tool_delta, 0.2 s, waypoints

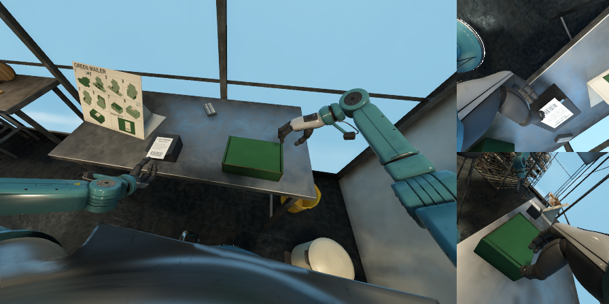R 240 450 390, -14 99 2, -97 -14 19, 41, tips 15 18 124, 21 75 126, 4 75 125. L -313 514 328, 14 14 98, 2 -99 14, 29, tips 15 -25 124, 21 -69 126, 4 -69 125. Base. Head 11 53. Camera 596, 0 80 60, 100 0 0

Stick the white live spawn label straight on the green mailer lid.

R500500500500500500499t500500500i500500500m500500500 L502500519500500500501t500500500i500500499m500500500 B500500500
